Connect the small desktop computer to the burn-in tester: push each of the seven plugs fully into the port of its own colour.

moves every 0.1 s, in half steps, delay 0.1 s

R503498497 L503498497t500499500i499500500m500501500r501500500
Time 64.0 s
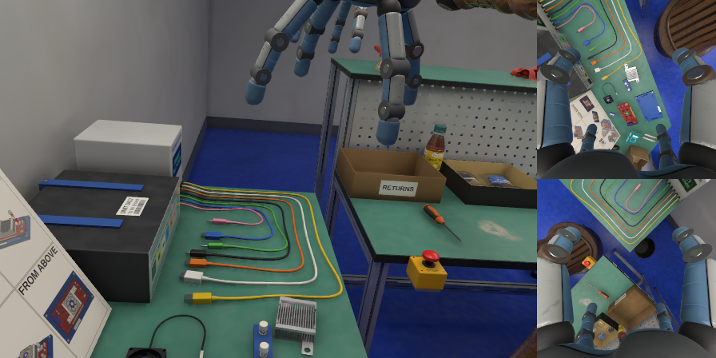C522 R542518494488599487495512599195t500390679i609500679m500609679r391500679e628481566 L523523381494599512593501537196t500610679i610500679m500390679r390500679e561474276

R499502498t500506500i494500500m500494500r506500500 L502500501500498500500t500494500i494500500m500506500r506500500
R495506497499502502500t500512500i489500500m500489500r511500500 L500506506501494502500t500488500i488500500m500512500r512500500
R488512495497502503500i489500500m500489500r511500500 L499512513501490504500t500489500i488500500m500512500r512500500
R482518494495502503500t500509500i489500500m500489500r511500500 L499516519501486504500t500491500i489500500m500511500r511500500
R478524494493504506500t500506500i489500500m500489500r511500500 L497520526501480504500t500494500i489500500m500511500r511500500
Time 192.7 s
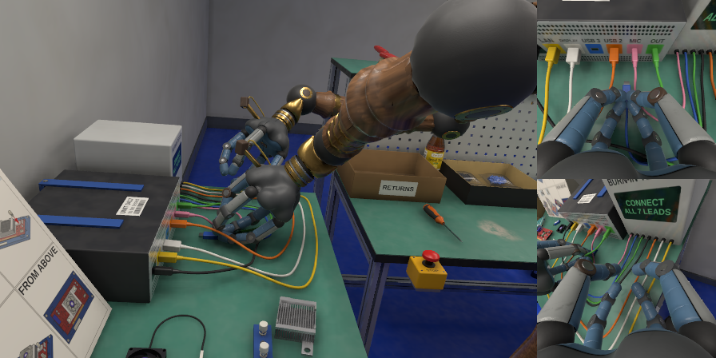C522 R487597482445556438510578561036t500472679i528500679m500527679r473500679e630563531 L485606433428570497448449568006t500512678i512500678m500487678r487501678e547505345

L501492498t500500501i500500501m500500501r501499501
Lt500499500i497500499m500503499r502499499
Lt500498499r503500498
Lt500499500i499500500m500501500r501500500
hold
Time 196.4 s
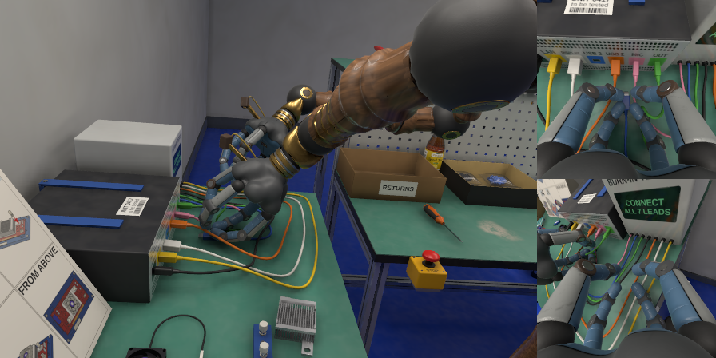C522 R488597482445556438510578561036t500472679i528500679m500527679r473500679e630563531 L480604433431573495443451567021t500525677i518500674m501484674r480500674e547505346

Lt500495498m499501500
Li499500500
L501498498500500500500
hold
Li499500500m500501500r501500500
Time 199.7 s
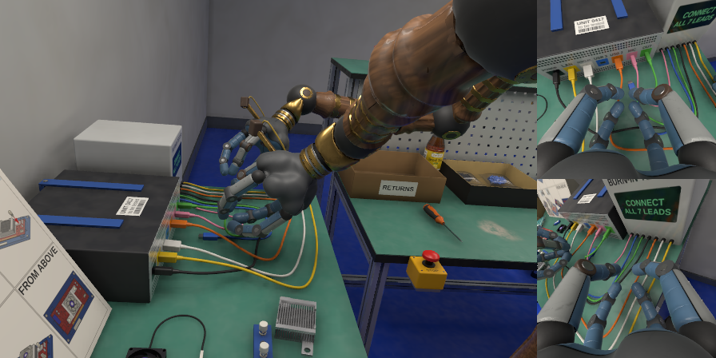C522 R487597482445556438510578561036t500472679i528500679m500527679r473500679e630563531 L490593425429568518471449581018t500518678i519500678m500481678r482500678e546493323

L503498495t500499500i499500500m500501500r501500500
Li498500499m500501499r502500499
Lt500500501i500500501m500500501r500500501
Lt500501501i501500501r499500501
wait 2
L499504504488500495500t500497500i498500500m500503500r502500500
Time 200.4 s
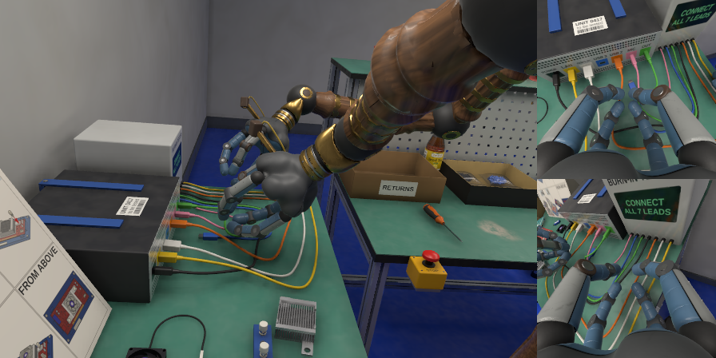C522 R487597482445556438510578561036t500472679i528500679m500527679r473500679e630563531 L491593425430568519472449581019t500519679i519500679m500481679r482500679e546492322

L494510508477500490500t500497498i497500498m500504498r503500498
L490514511472500487500t500496498i495500497m500505497r505500497
L488516509471500483500t500499499i498500499m500502499r502500499
L488518507472498481500t500498500i497500499m500503499r503500499
L489522507472494481500t500498500
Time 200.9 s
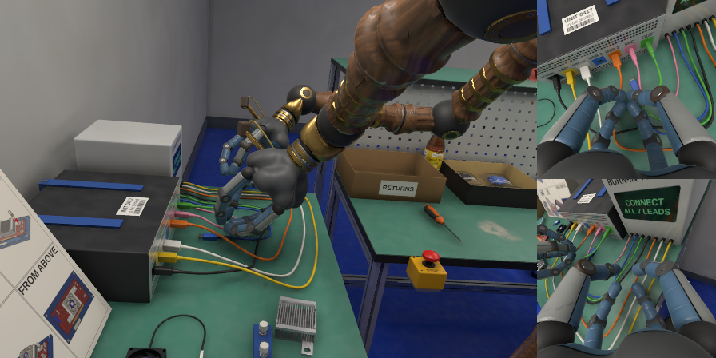C522 R487597482445556438510578561036t500472679i528500679m500527679r473500679e630563531 L488598427438579502467472590011t500515678i515500677m500485677r485500677e545487339

L494522508473492484500
L498518507478492487500
L498512507485492492500t500502501i502500502m500498502r498500502
L498506509491492496500
L500502515494494500500i502500502r498500502
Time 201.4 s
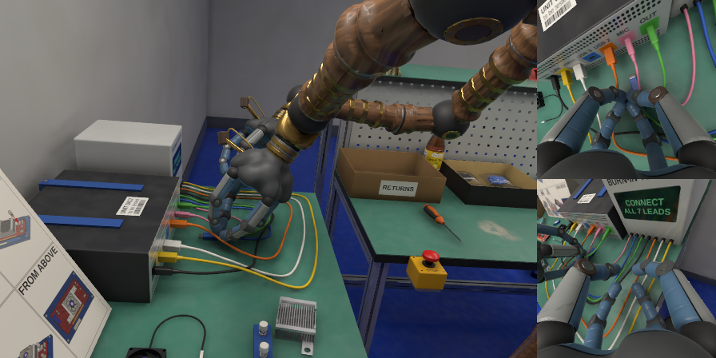C522 R487597482445556438510578561036t500472679i528500679m500527679r473500679e630563531 L486603428450584482459495591009t500514678i514500678m500486678r486500678e547491355

L501500518496496501500
L500498523497494503500
L500500523497492503500
L502504522498492501500
L502506522500494500500
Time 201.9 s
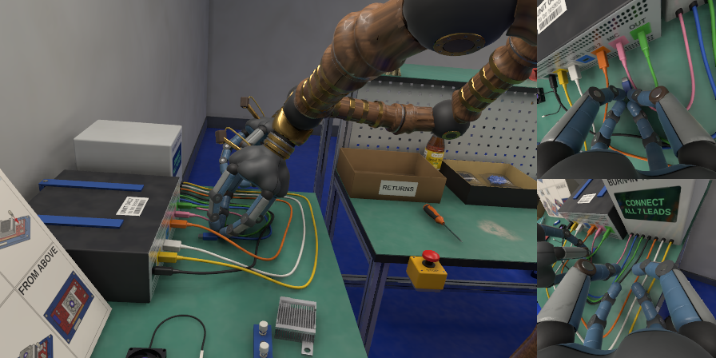C522 R487597482445556438510578561036t500472679i528500679m500527679r473500679e630563531 L485604434451583475453498588011t500515678i516500679m500485679r484500679e549495365

L500504525500494500500t500501501
L500500529501494502500r498502501
L502498531501492504500
L503498528501492504500r497503501
L503498520501496504500t500502500
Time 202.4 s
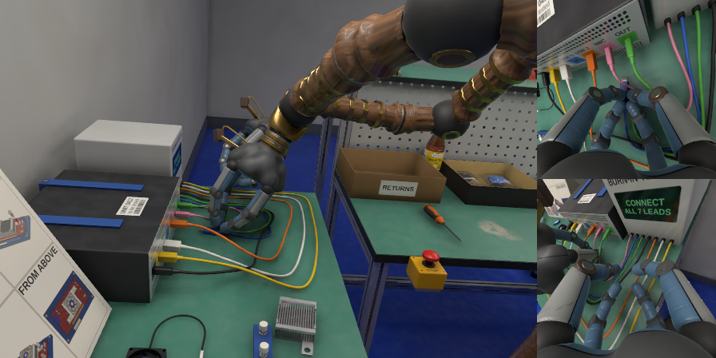C522 R487597482445556438510578561036t500472679i528500679m500527679r473500679e630563531 L485605442452583472447498585011t500515679i516500679m500485679r486499678e553499376

L502498508502498506500r496503501
L505498495505498511500r496503502
L504496482510498516500t500504501i503500500m500497500r493503502
L501496473511496518500t500505501r492502502
L499498465511494520500t500503500m500497500e488486470
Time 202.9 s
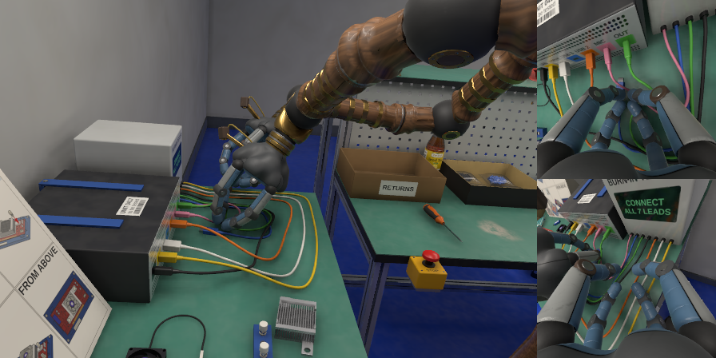C522 R488597482445556438510578561036t500472679i528500679m500527679r473500679e630563531 L485605441445579474445488583015t500518679i517500679m500484679r482502679e551497371

L501498467513494519500t500500499e488490470
L499498467515492519500t500499500r497497501
L500502471521490517500t500499500r499496501
L500502475527492516500r501495500
L501502479528496513500r503494499
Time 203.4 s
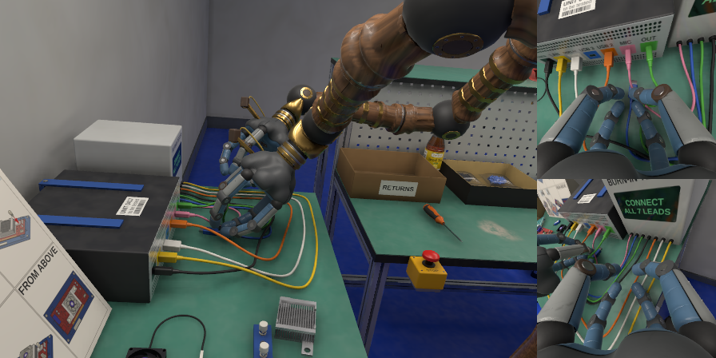C522 R488597482445556438510578561036t500472679i528500679m500527679r473500679e630563531 L485604435433573483443465574018t500519679i519500679m500482679r476504680e548494360

L500502484524498512500r504494499
L502500491517498508500r504496499
Lr503498499
L501498498502500501500r503499499
Lr501501499
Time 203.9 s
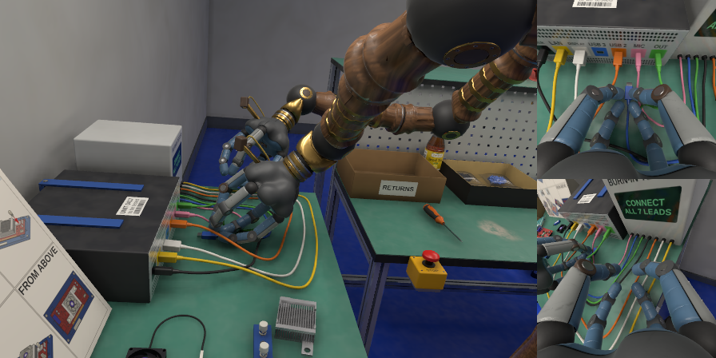C522 R487597482445556438510578561036t500472679i528500679m500527679r473500679e630563531 L485604433429570493445450566018t500519679i519500679m500481679r481497679e547495352

Lr501502500
Lr500503500
hold
L502498499r500502500
hold
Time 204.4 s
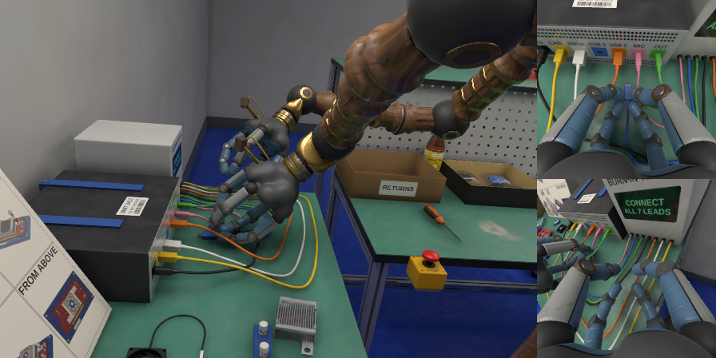C522 R487597482445556438510578561036t500472679i528500679m500527679r473500679e630563531 L485604433428570493445449566018t500519679i519500679m500481679r482500679e546495352

hold
L500498500501506496500
L496498501501510489500
L496498501501506489500r499501500
L498498499500502494500r499500500
hold
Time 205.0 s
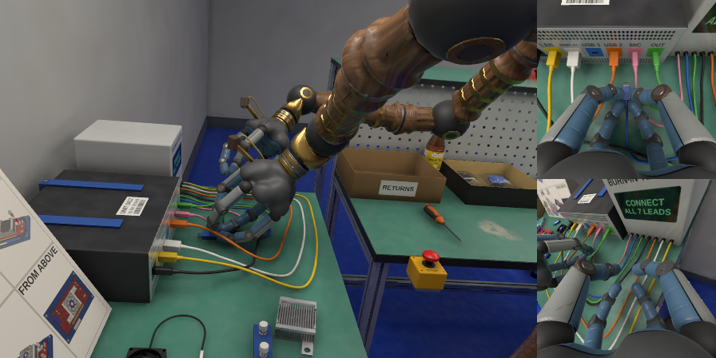C522 R487597482445556438510578561036t500472679i528500679m500527679r473500679e630563531 L484605433433574497445453569018t500519679i519500679m500481679r481501679e546494350

hold
hold
L502502499
L502508499t500498500i497500500m500503500r502500500
L503512497t500495500i495500500m500505500r505500500
L503512497i495500500m500505500
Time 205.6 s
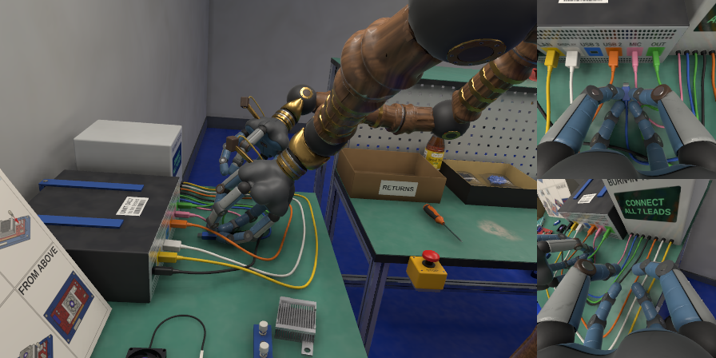C522 R487597482445556438510578561036t500472679i528500679m500527679r473500679e630563531 L484606434433574497445453569016t500518679i518500679m501483679r483501678e546495350

L501510496t500495500i495500500m499504500r504499501
Lt500498499i496500498m498503499r502498499
Lt500497498i494500497m497504498r503497498
Lt500499499i498500499m497500500r501497500
Lt500499500i499499500m497500501r501496501
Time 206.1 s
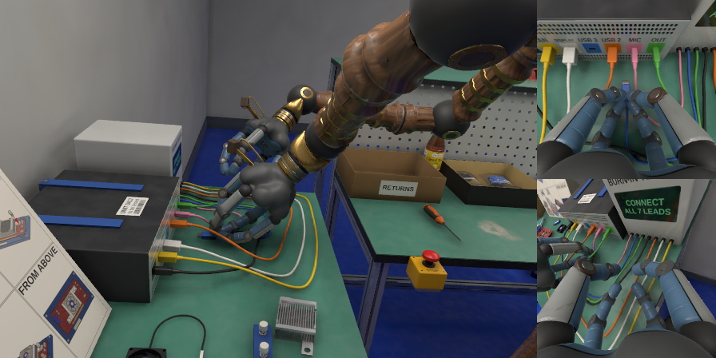C522 R488597482445556438510578561036t500472679i528500679m500527679r473500679e630563531 L484607434433574498445453569006t500513678i513501679m502488678r487503678e546495350

hold
Lm496500501r501495501
hold
L497504495500498500500r501494501
L497502495m495499500
L498502494t500498500r501494500
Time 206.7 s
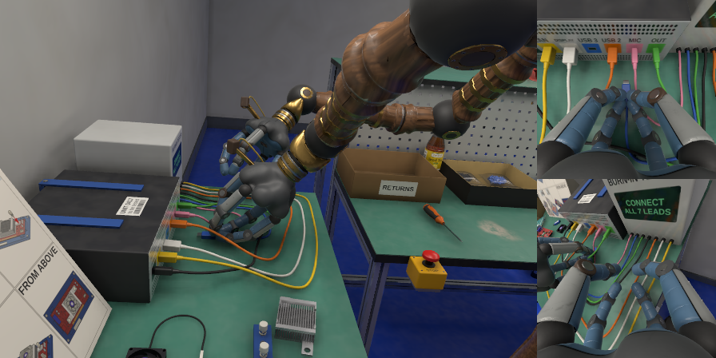C522 R488597482445556438510578561036t500472679i528500679m500527679r473500679e630563531 L484606434434575498444453568006t500513679i514501680m502488679r488502680e546495350

L498500494m495500500
Lm495500500r501494499
Lm495501500r501494499
L501502496
hold
Lt500500499r502494498
Lr503494498
Lt500496499i496500499m498505499r505496498
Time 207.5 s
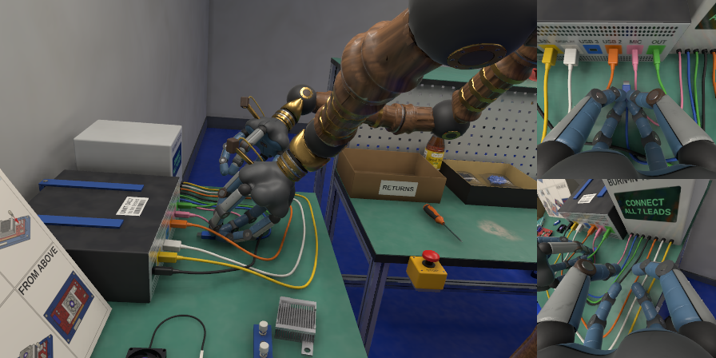C522 R487597482445556438510578561036t500472679i528500679m500527679r473500679e630563531 L484606434433574497444453568006t500513679i513500679m500487679r486501679e546495350

Lt500495500i494500499m499506499r506499499
Lm500506499
Lt500494499i493500499m500508501r507499499
Lt500492499i491500500m499509500r509499500
Lt500491499i490500499m499509499r510499500
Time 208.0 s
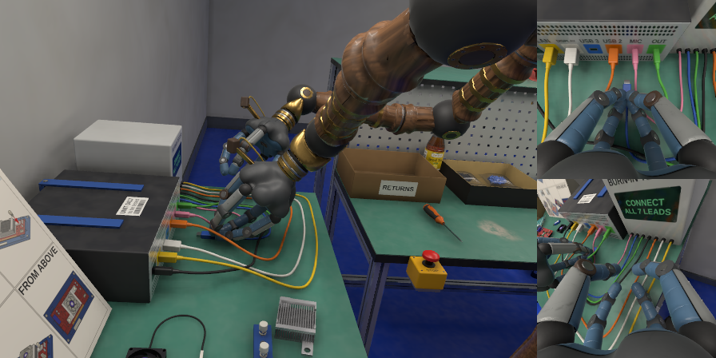C522 R488597482445556438510578561036t500472679i528500679m500527679r473500679e630563531 L484606434433574497444453568001t500511682i513501682m501491683r488502682e546495350

Lt500490498i488499497r511498498
Lt500490494i485499494m499512494r512499495
Lt500489493m499513494r512499494
hold
hold
